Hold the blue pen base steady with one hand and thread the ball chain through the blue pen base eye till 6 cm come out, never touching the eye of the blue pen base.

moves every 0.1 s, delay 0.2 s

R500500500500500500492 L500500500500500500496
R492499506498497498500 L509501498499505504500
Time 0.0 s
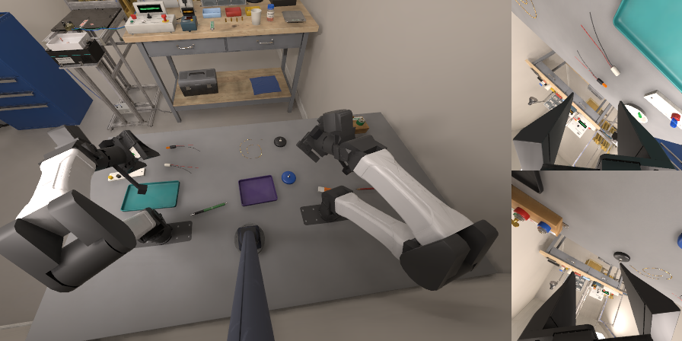C559 R559628356487565575436552444075 L404630338517567572415547475075

R480498516494493495486 L524502494498513510495
R465500525488487492500 L540500493497523518500
R452502533482482490489 L553497492498531525495
R446506536478479489500 L559500490497534529500
R445512535476477489490 L559506489496534532495
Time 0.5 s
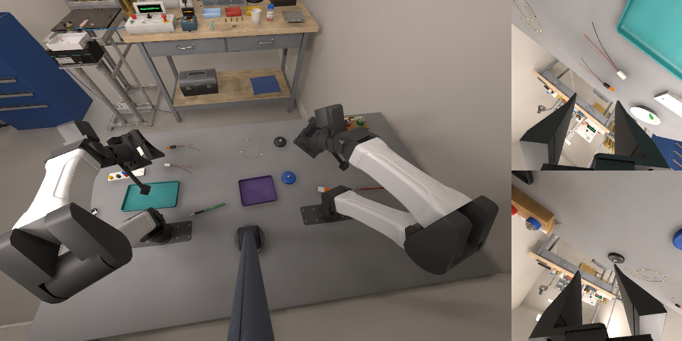C559 R551630361484574566445549432046 L415629339523569569408538493061

R445517532474477489500 L556506492498533533500
R446520528474476489490 L553503498503532534495
R446523525474476489500 L551499503507531533500
R448527522473476489490 L553497506510531532495
R451530519472477489500 L555497507513532531500
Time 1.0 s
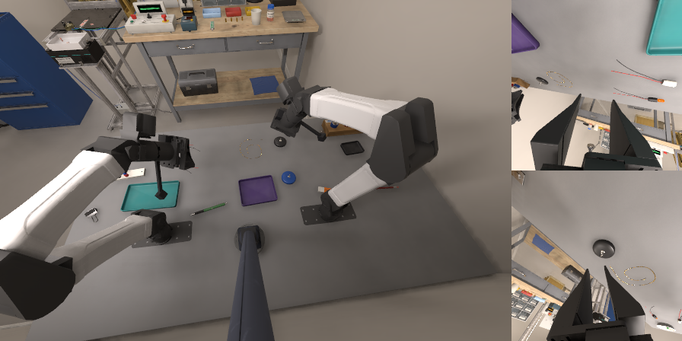C559 R530634377482590539470532410026 L442631334531579553410506542051

R455533517472478488496 L557497508515533530495
R462534512474480489500 L559497507517534529500
R471533506477483490500 L561497505518535528495
R482532497481487492500 L563497504519536526500
R493530491 L564497504520537525495
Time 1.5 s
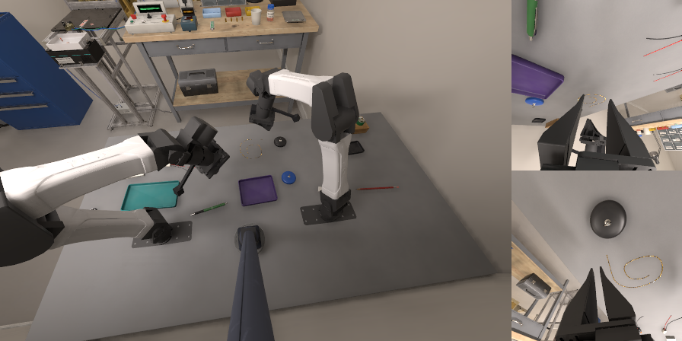C559 R510645390486598512494511401012 L466633332526584549442473577036

R499524490490494496500 L565498505521538524500
R501517491 L566500506522539523495
L568501506523540522500
L570501505524541521495
R499508496 L573501504525541520500
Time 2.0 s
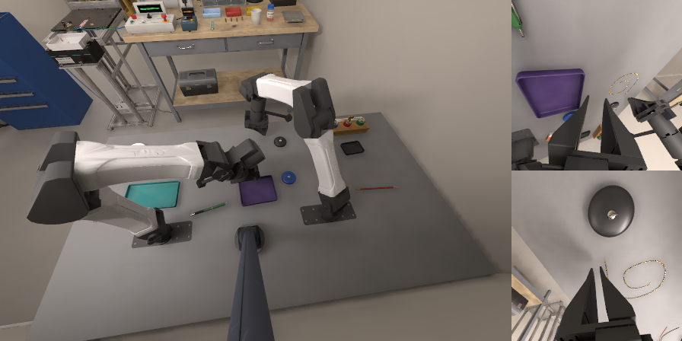C559 R509651389490600501500501400012 L489636330526581552493448585026

L576500503527542519497
L575501503526539517500
L572504504525536515500
L564506505520527510500
L554508506514516505500
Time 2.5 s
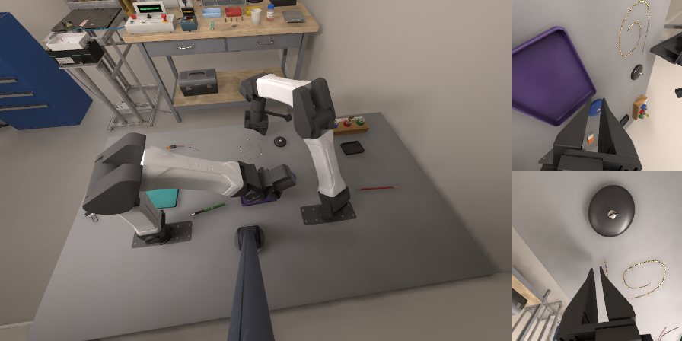C559 R509651389490600501501501400012 L513640328534575557542434562018

L542507506509508501500
L531505505
L521503503
hold
hold
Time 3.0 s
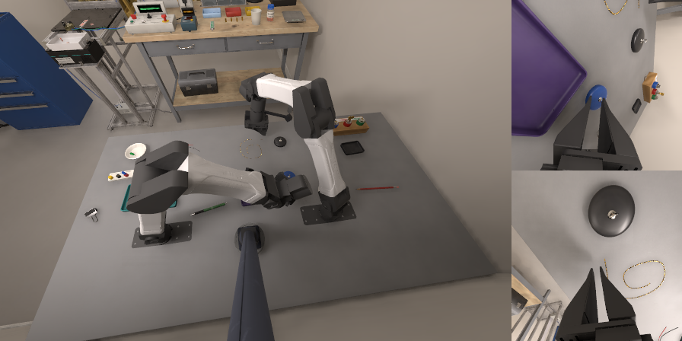C559 R509651389490600501501501400012 L527644329538571560553430549018

hold
R499508495 L507501500
R500507491496498498500 L505508498503501501500
R501507487495498497500 L504516496503502502500
R502507483494497497500 L504521494504502503500
R502508482494497496500 L505522494505503503500
R501510485495497497500 L504521495
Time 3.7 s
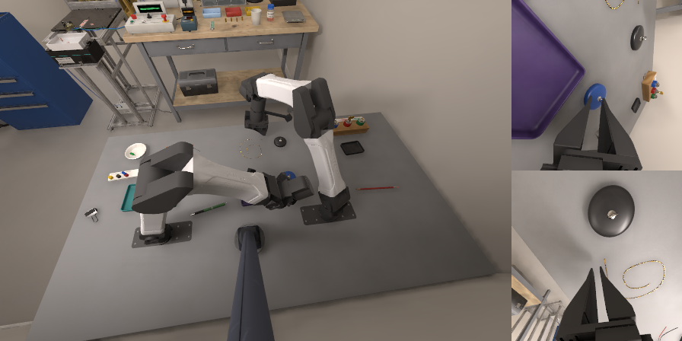C559 R509651388491600500501500400012 L528645329539570560552429547018

R499510490497498499500 L503517497504502503500
R498510494
R499510495
R498508497
R497507498 L500507499
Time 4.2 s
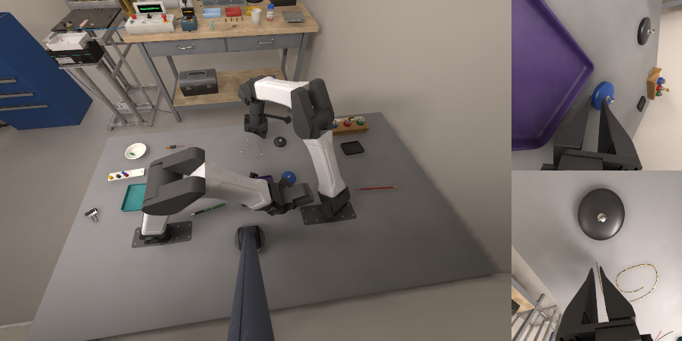C559 R509653385493600497503497400012 L530649328539569561554429545018

hold
hold
R494503500501501501500 L499509502502500502500
R492502500501504502500 L499509505501499501500
R493503499 L500510506501499500500
R495505497500504501500 L500510507
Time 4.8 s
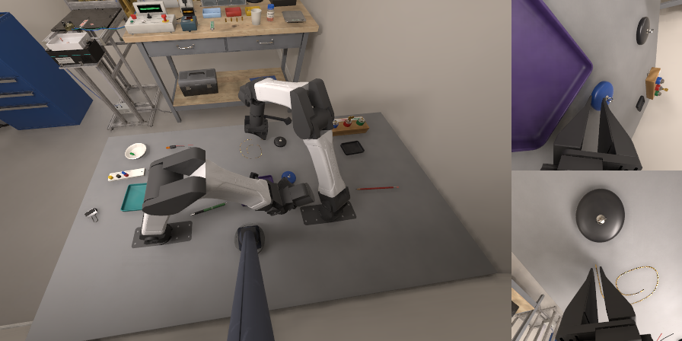C559 R509654385493600497503497400012 L530649328540568562554428544018

R497508497 L501511505501499500500
R498510496 L500513505
R498510496
R498508497
hold
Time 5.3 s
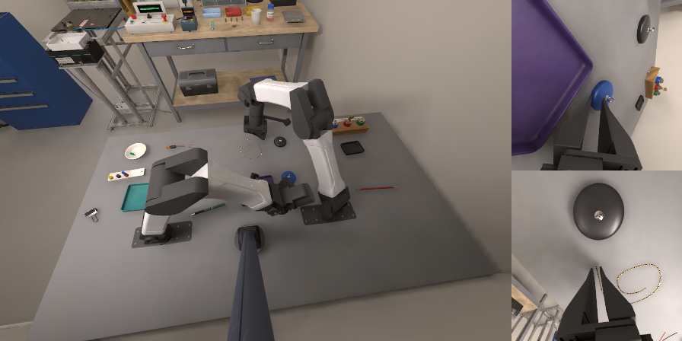C559 R508655385492600498500498400012 L531650329540567562552427545018

hold
L498509503501499502497
L497509502501500502496
hold
L497510502501500502497
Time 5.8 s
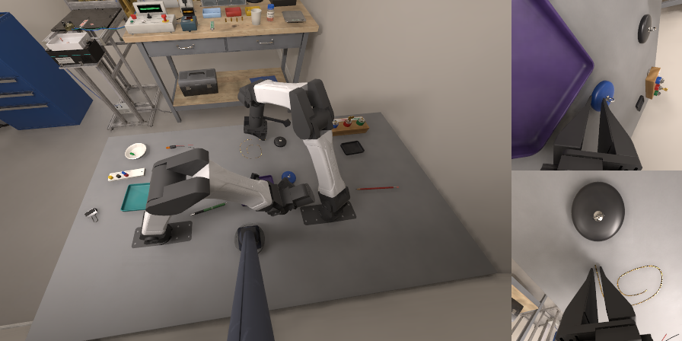C559 R508656385492600498499498400012 L531650329540567562552427545015

L496510503
L496512503500499503497
L495512503
L495513503
hold
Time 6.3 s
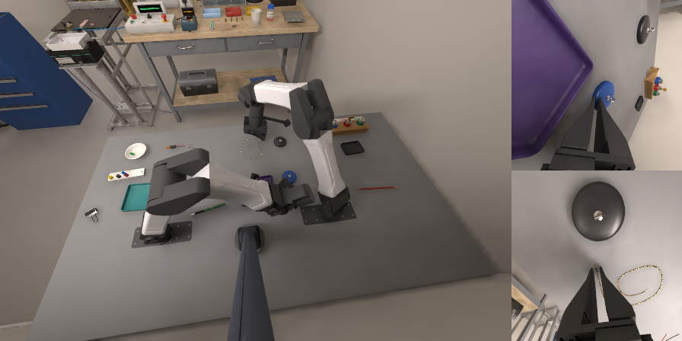C559 R508656385492600498499498400012 L531650329540567563552427544007

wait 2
R497501497 L495513503
R496498497499500500500
R494497499500500501500
R492498501501500502500
R494501501501500501500
R496505500500500501500
R497507499
R498509499
hold
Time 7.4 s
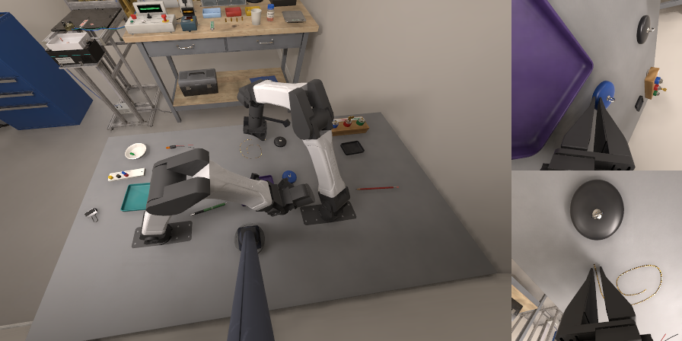C559 R508656385492600498500498400012 L531650329540567563552427544007

hold
R499508498500500501494
hold
R499508496499500500500
hold
hold
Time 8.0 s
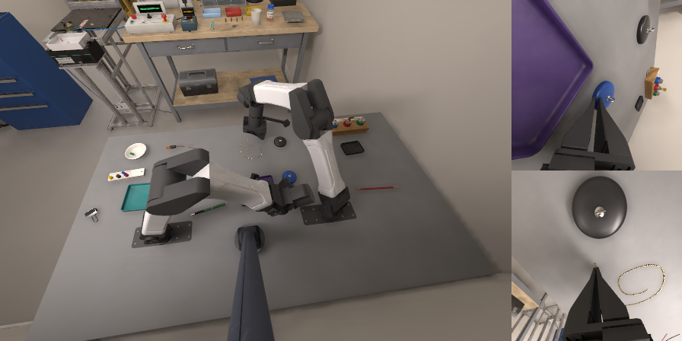C559 R507656385491600500500500400002 L531650329540567563552427544007

hold
R498493496500501501500 L495515503
R496479495501501502500 L494517504499499504500
R497472494 L494519504499499505500
R497467493 L493521504
R496466495 L493522505
R495468498 L492522505499499506500
R496475498
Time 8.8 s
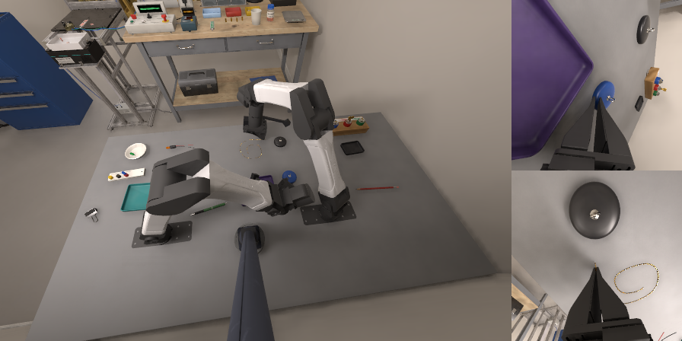C559 R508652384492600499500499400002 L531650329540567563552427544007

hold
hold
hold
hold
R500481488500504502500
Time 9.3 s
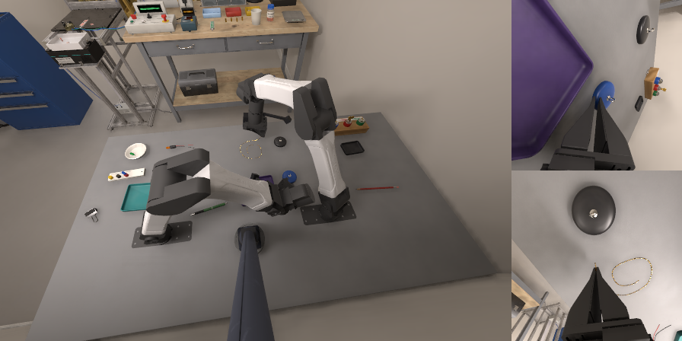C559 R508650384492600499500499400002 L531650329540566563552427544007

R504474476498508501500
R512467461495514499500
R520464449493518496500
R528467442491522493500
R535472438490525490500
R538479435490527488500
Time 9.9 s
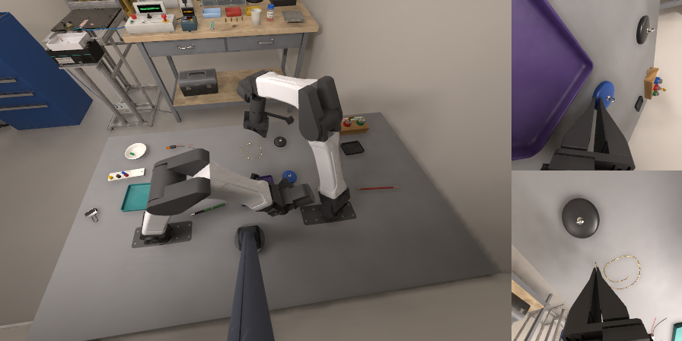C559 R511643376492600497490497401002 L531650329540566563552427544007

R538483434490528487500
R536486433491528486500
R533489435492527486500
R530492441493525487500
R526495449495523488500
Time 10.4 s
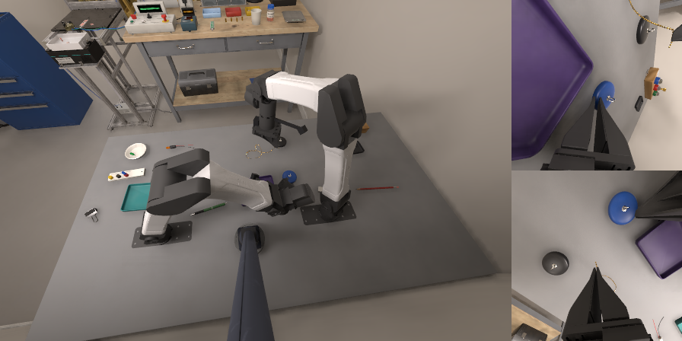C559 R523637354503599485462488408002 L531650329540566563552427544007

R520497461497519490500
R515497472498515492500
R509497483
hold
hold
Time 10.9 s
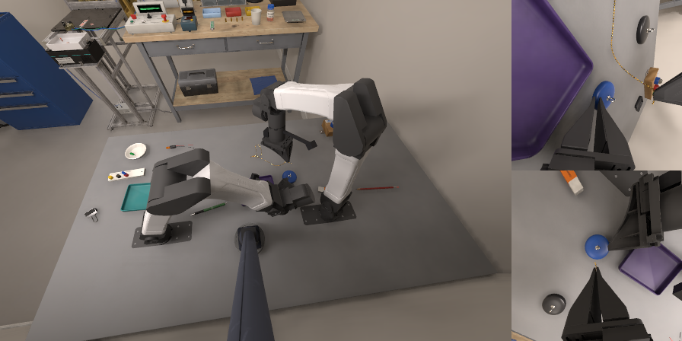C559 R531636338511597477441487420002 L531650329540566563552427544007

hold
R503497496
R503499496
R502508496500501498500
R500519496500502497500 L492522504
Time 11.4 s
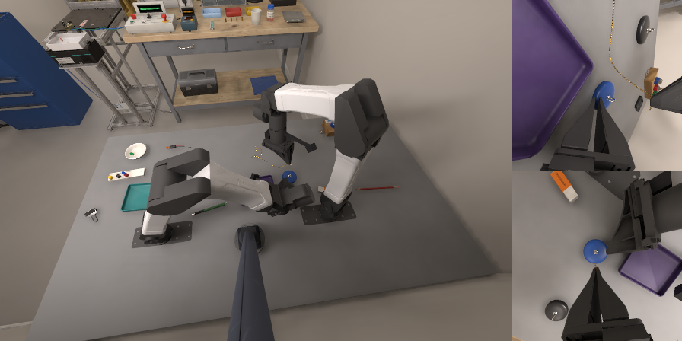C559 R531637337512596476438488422002 L531650329540566563552427544007

R499528497500503497500
R498534498501503497500
R498535500502503497500
R497532500
R497526501
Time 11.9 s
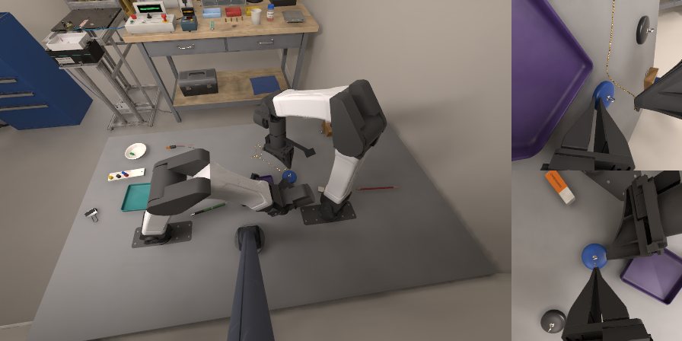C559 R532644335514595474436489424002 L531650329540566563552427544007

R497520502
R497516502
hold
R499510500
hold
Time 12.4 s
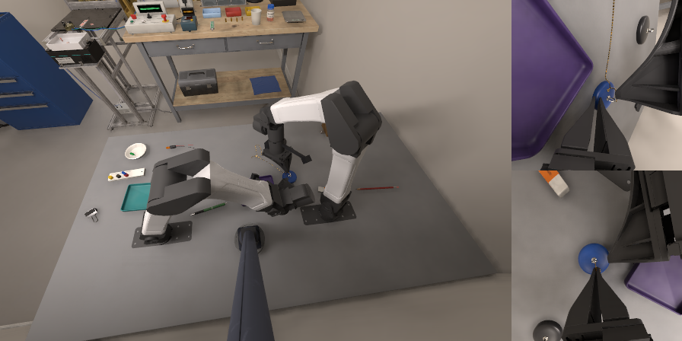C559 R531649335514596476436490424002 L531650329540566563552427544007

hold
hold
R495503504502498500500
R490501507503495501500
R484500510504493502500
R480499513505493502500
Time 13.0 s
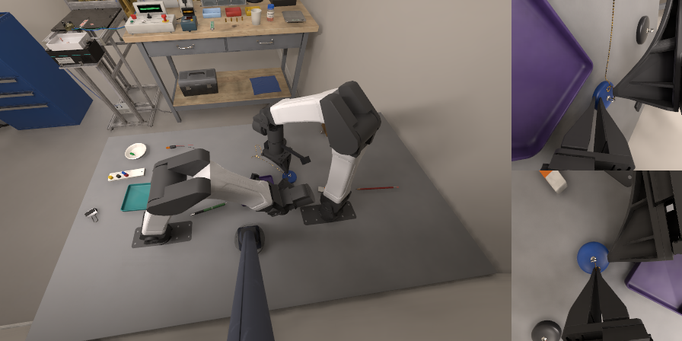C559 R531650335513596477436490424002 L531650329540566563552427544007

R479499512503495502500
R481501509501498500500
R485502508499500499500
R490503506
R501501504500500499500
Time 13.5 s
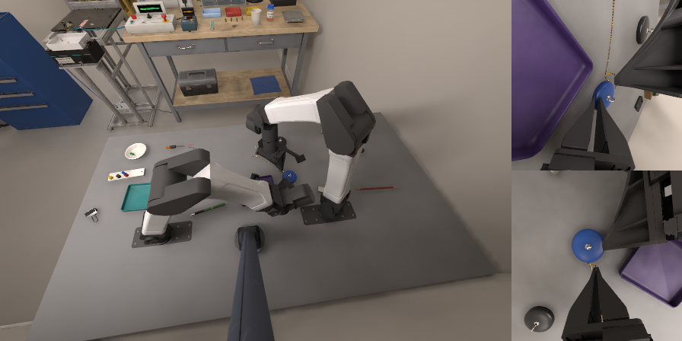C559 R524649339511598481440491420002 L531650329540566563552427544007

R511499501502499500500
R518498498
R522498494503498500500
R520497495
R514498497
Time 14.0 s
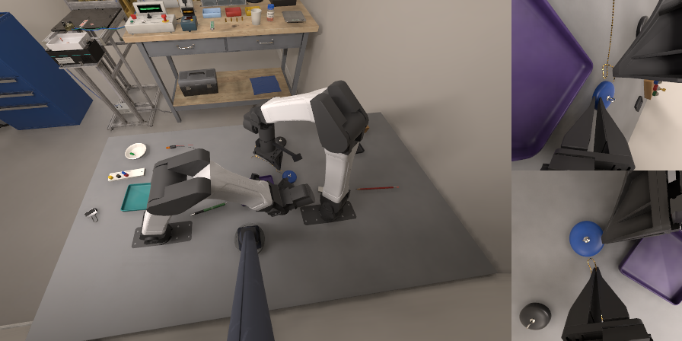C559 R526650339513597480440491420002 L531650329540566564552427544007

R510500499
R506501500
hold
hold
hold
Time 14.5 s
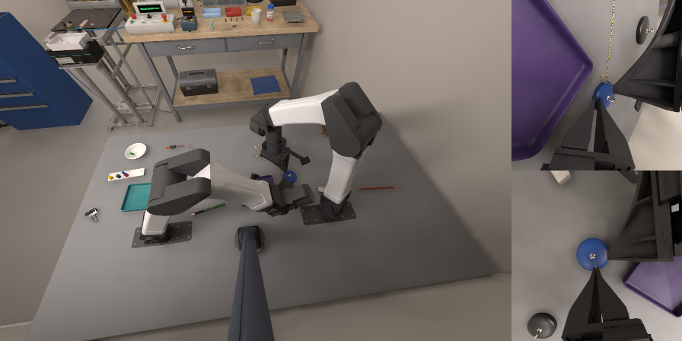C559 R530650336513597481441492420002 L531650329540566564552427544007

hold
R504501502502500501500
R506502500501501500500
R508502498499501499500
R509500497498501498500
R507499497
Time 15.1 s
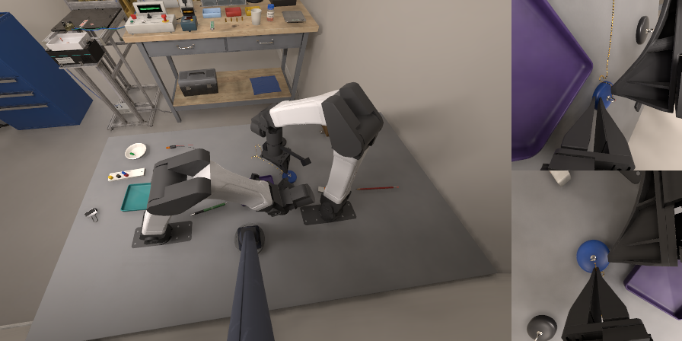C559 R531651336513597481440492420002 L531650329540566564552427544007

hold
hold
R507499496
R507499496
R508499495498500498500
R508499496
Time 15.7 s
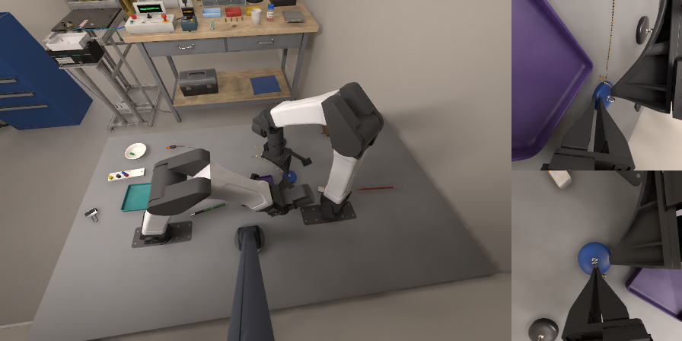C559 R532651335514597480440492421002 L531650329540566564552427544007

R507499496
hold
hold
hold
R503498499500500500508
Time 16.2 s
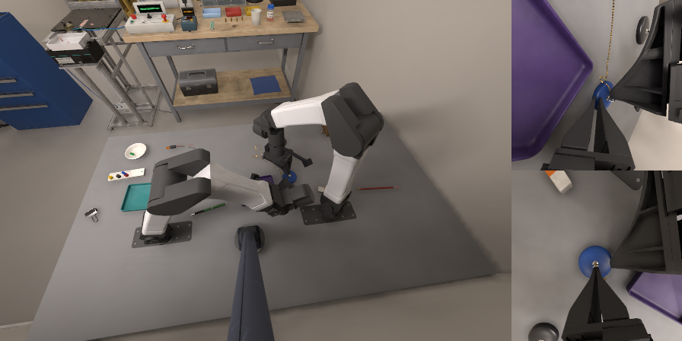C559 R533652335514597479439492421002 L531650329540566564552427544007

R502498500
hold
hold
hold
hold
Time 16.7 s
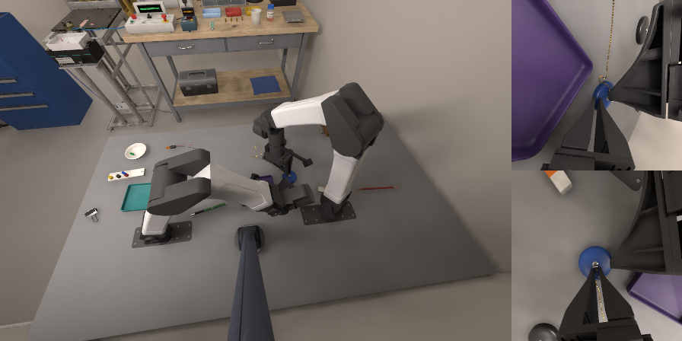C559 R533652335514597479439492421010 L531650329540566564552427544007

hold
R496498504503499502500
R491498508504498504500
R488497510505498505500
R487497512506498505500
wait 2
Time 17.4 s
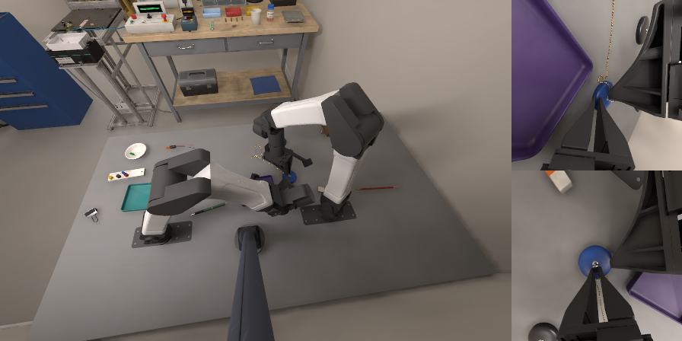C559 R532652335514597480440492421010 L531650329540566564552427544007

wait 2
R497498504504497503500
R499499502506495504500
R499499502508493505500
R499499501509492505500
R498500502509492505500
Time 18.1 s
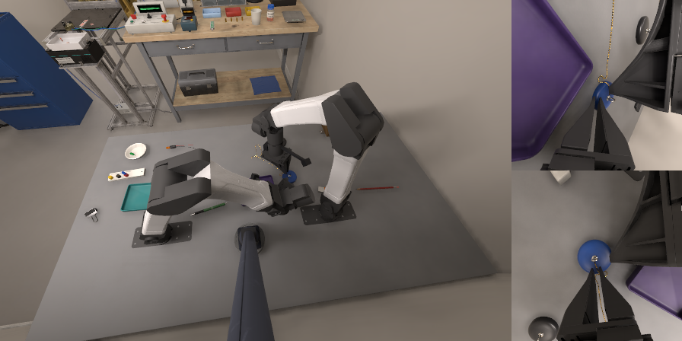C559 R531652336511598483441493420010 L531650329540566564552427544007

R497501504509493505500
R498501504508494505500
R498500504507495504500
hold
hold
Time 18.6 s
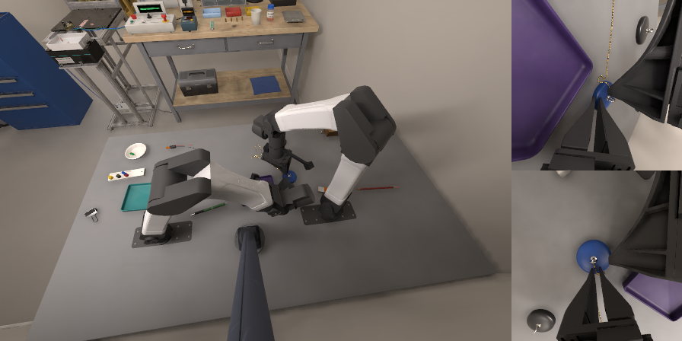C559 R530652336507599491447496416010 L531650329540566564552426544007

R500501505503499501500
R502502505502501501500
R502503505
R502504504501501501500
hold
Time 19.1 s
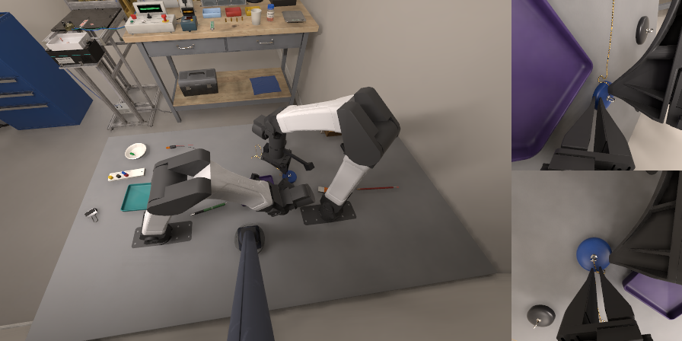C559 R530652337505600493447497415010 L531650329540566564552426544007

hold
hold
hold
R504505498499500499500
R505507496498500498500
R502507499
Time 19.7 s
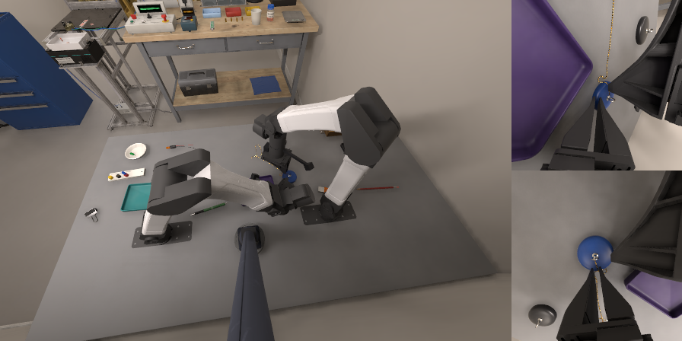C559 R530652337505600494446497416010 L531650329540566564552426544007

R499507502
R498506504
hold
hold
R498505504500500500496
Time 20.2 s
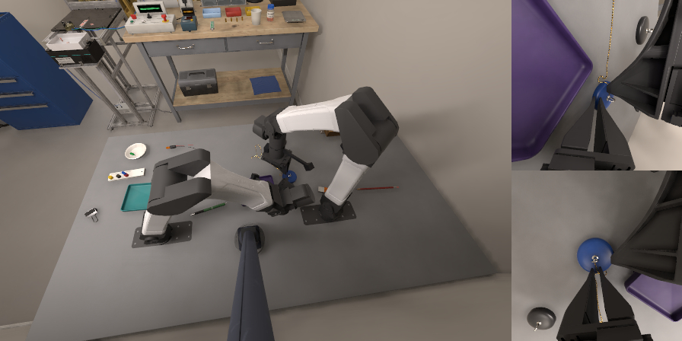C559 R530653337506600492446497416010 L531650329540566564552426544007

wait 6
R497497502501500501500
R497491501
R498492501499501497500
R499495501497502492500
R499497501494502489500
R501500499492503485500
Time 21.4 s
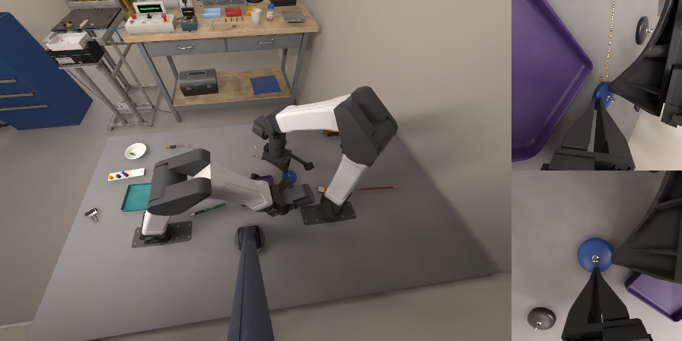C559 R530652337507599492447497416002 L531650329540566564552426544007

R503500497492503485500
R504497496493503486500
R504495497495502489500
R504495497496502491500
hold
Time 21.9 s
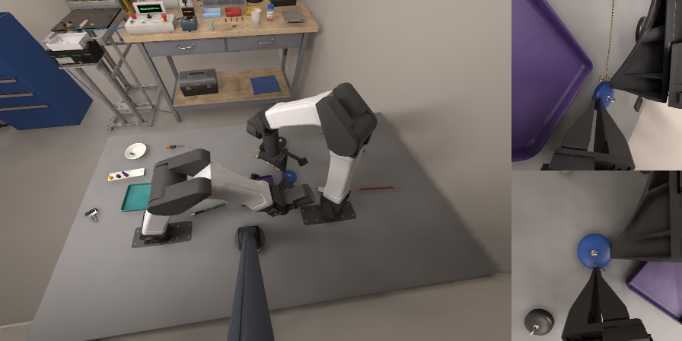C559 R529652338519597484444497417002 L531650329540566564552426544007

hold
hold
hold
hold
R502498498500500499500
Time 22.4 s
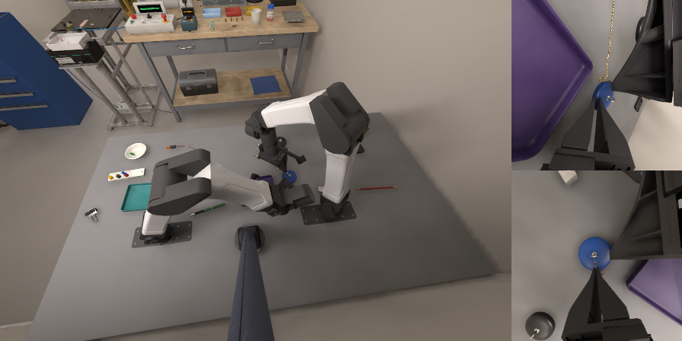C559 R530651337523596481443498418002 L531650329540566564552426544007

R504497496501500500500
R505496495
R506496494
R506496496501500500500
R505496498
R504497498501501500500
R504497498
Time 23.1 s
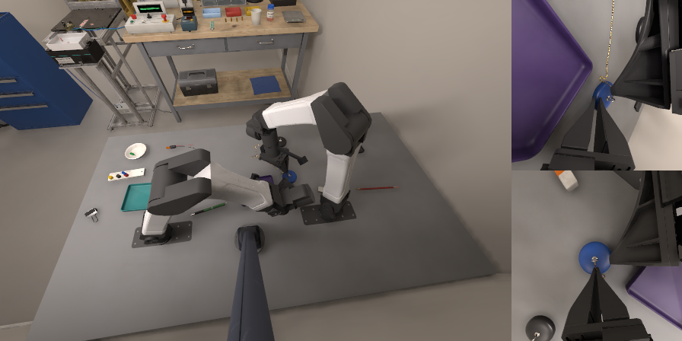C559 R531651336523595481443498418002 L531650329540566564552426544007

hold
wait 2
R504498498500501499500
R506500498
hold
hold
